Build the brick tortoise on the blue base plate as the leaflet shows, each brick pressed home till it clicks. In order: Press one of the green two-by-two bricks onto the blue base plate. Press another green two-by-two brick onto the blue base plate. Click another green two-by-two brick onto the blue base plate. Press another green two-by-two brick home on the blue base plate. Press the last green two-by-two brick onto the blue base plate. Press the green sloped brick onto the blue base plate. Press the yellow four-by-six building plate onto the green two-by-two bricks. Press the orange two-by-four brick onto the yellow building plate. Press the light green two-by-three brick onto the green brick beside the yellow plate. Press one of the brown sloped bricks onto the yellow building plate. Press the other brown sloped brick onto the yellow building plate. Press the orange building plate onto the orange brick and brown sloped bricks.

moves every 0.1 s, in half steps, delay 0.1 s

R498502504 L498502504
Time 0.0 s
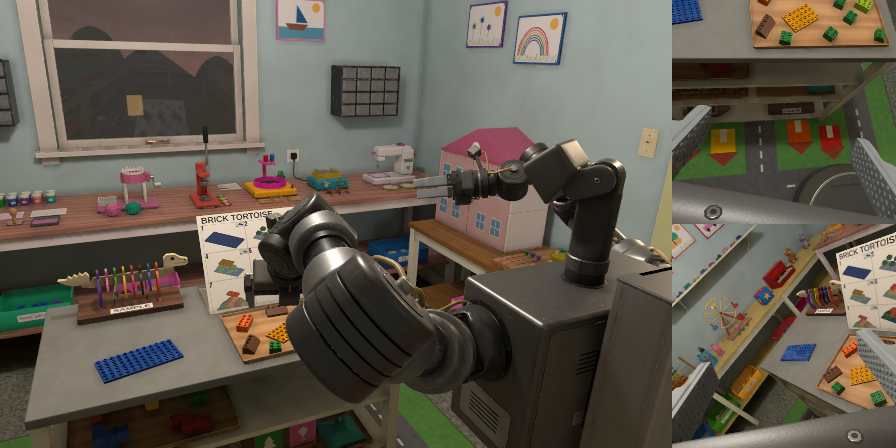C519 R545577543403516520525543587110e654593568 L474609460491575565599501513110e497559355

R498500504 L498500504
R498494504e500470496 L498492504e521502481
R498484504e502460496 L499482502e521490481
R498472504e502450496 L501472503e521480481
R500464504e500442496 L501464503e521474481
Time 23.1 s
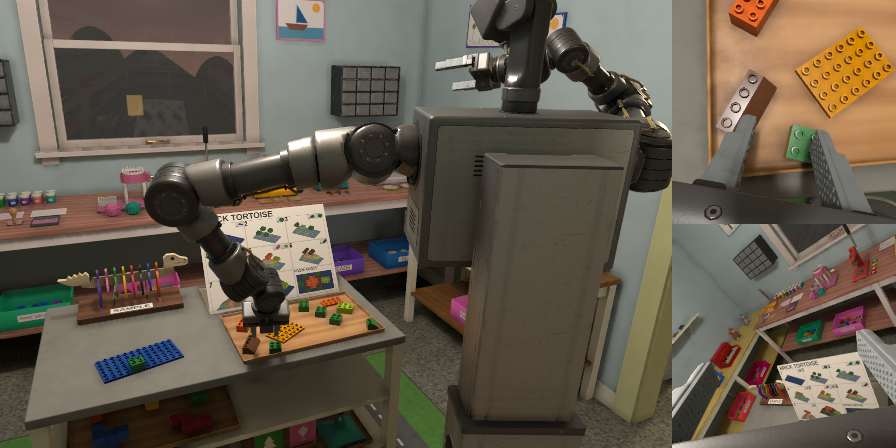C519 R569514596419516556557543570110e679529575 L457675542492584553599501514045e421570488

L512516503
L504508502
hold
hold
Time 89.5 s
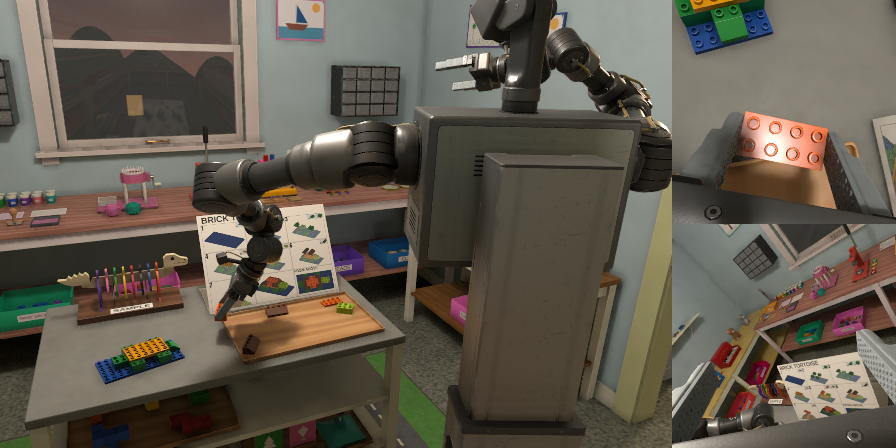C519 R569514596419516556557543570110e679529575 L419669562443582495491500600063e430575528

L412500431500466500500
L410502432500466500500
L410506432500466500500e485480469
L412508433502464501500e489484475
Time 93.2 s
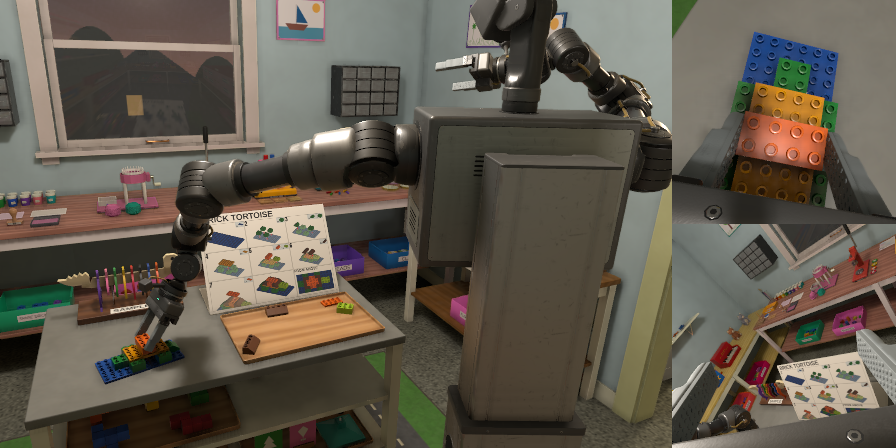C519 R569514596419516556557543570110e679529575 L380676532454582467442500581063e426573518

hold
hold
L500502500
hold
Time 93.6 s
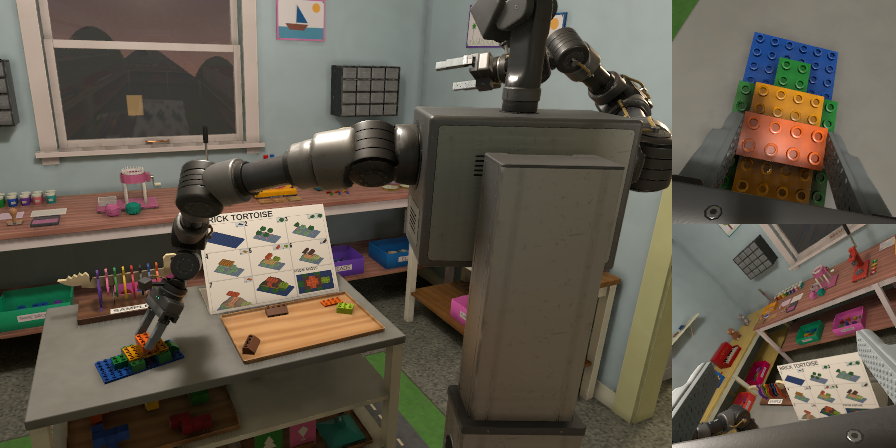C519 R570514596419516556557543570110e679529575 L380675532454582467442500581063e426573518

hold
hold
hold
hold
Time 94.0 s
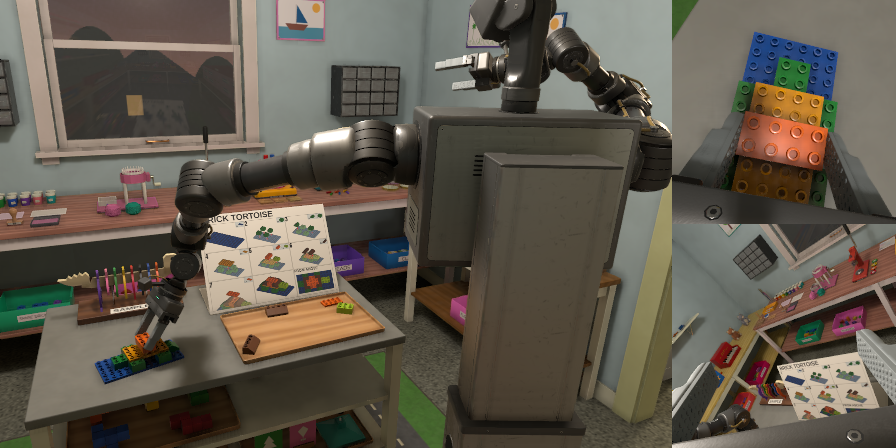C519 R569514596419516556557543570110e679529575 L380675532454582467442500581063e426573518

hold
L498504499502498501500
hold
L498504499
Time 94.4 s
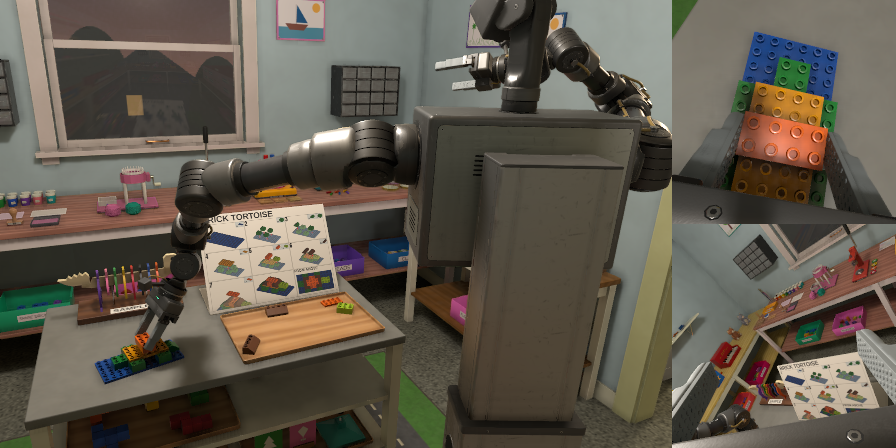C519 R569514596419516556557543570110e679529575 L380676532454582467441500581063e426573518

L500506500
L500508500
L500508500
L499512502
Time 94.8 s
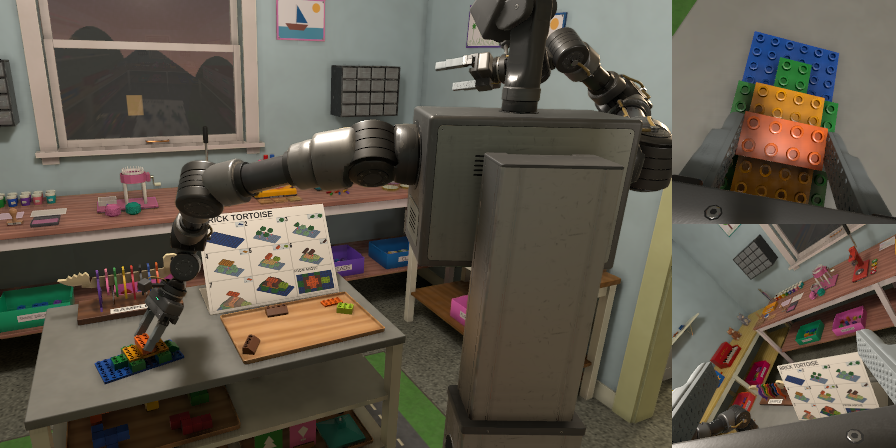C519 R570514596419516556557543570110e679529575 L380676532454582467441499581063e426574518

L499518502499500497500
L501526503500500496500
L501534503
L500538504501500492500
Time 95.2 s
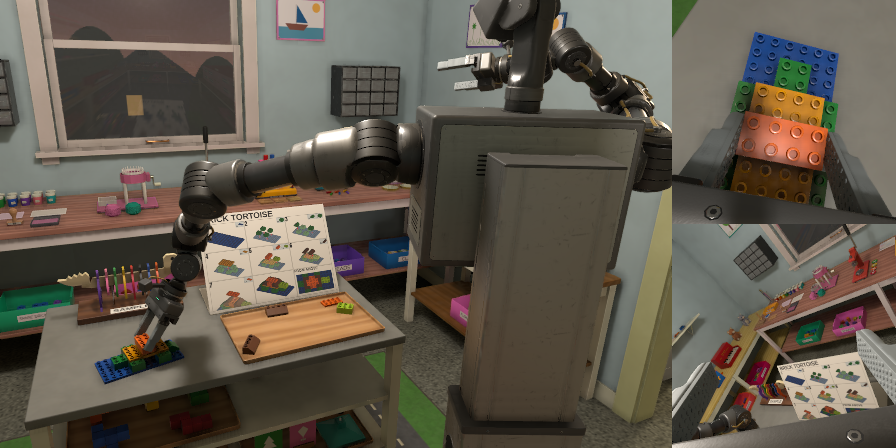C519 R571514596419516556557543570110e679529575 L380676532453582467441499581063e427575519

L500544504
hold
hold
hold
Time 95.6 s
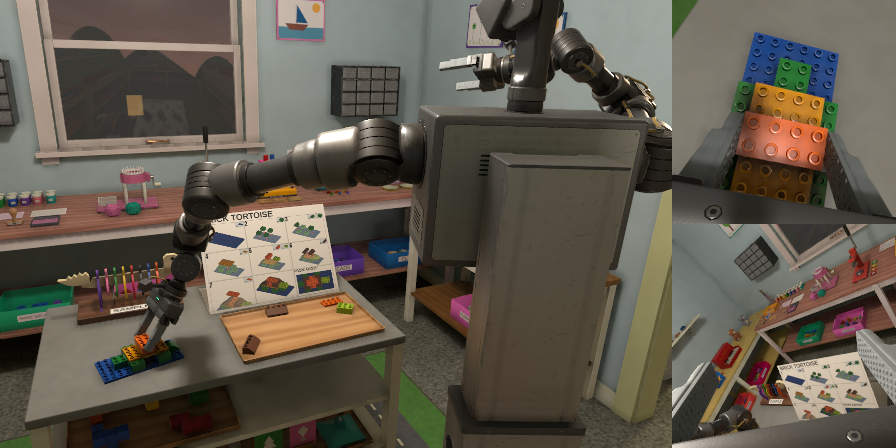C519 R572514595419515556557543570110e679529575 L380676532453582466441499581063e427576519

L501526503502500495500
L499510502502500496500
L499504502
L500498500501500498500
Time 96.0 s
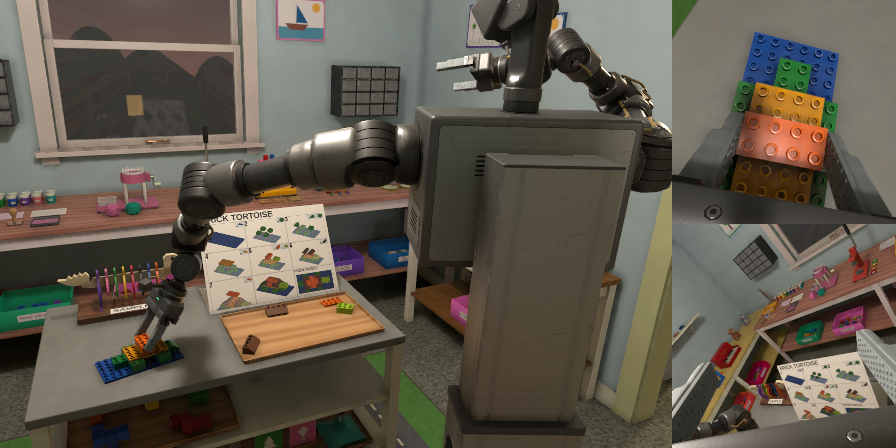C519 R569514596419516556557543570110e679529575 L379676532454582467441499581063e426574518

hold
hold
L500500500
hold
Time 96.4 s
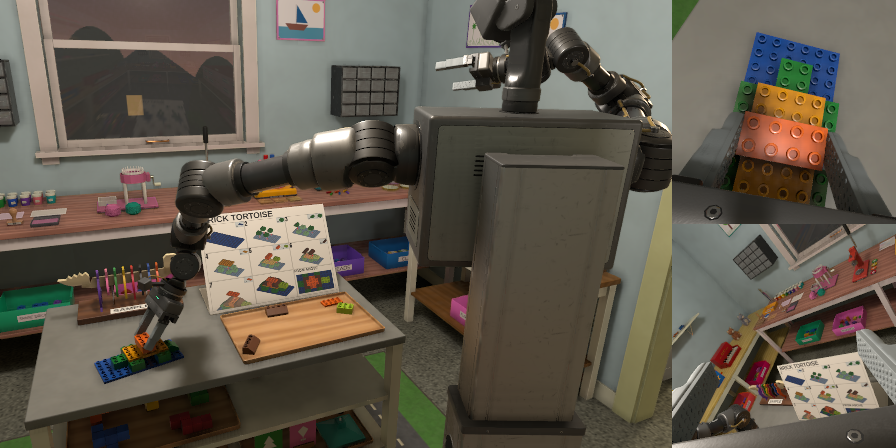C519 R570514596419516556557543570110e679529575 L380675532454582467441500581063e426573518

hold
hold
hold
hold
